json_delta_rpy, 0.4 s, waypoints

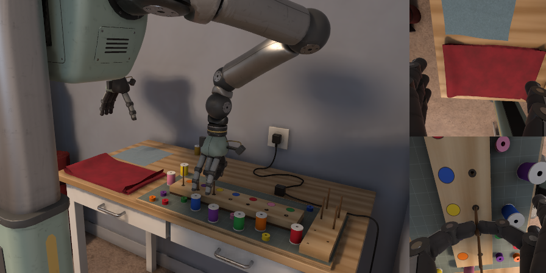R 396 -169 85, -5 -1 -100, -100 -2 5, 0, tips 0 -11 128, 23 78 145, 0 7 130, -23 78 144. L 480 319 212, 0 0 -100, 0 -100 0, 126, tips 0 76 145, 23 -74 147, 0 -74 147, -23 -74 147. Base. Camera -423 -632 501, 82 50 -28, 53 -85 3

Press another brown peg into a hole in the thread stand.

{"right": {"position": {"x": -0.1, "y": -0.7, "z": 7.5}, "rotation": {"roll": -0.1, "pitch": 0.0, "yaw": 0.0}, "grip": 0.08, "thumb": {"thumb_x": 0.0, "thumb_y": -6.8, "thumb_z": 0.0}, "index": {"index_x": 0.0, "index_y": 5.0, "index_z": -2.0}, "middle": {"middle_x": 0.0, "middle_y": 7.2, "middle_z": 0.2}, "ring": {"ring_x": 0.0, "ring_y": 5.0, "ring_z": -2.0}}, "left": {"position": {"x": -0.3, "y": -0.6, "z": 0.8}, "rotation": {"roll": 0.0, "pitch": -0.1, "yaw": 0.0}}, "base": {"forward": 0.6, "left": 0.3, "turn_left": 0.0}}
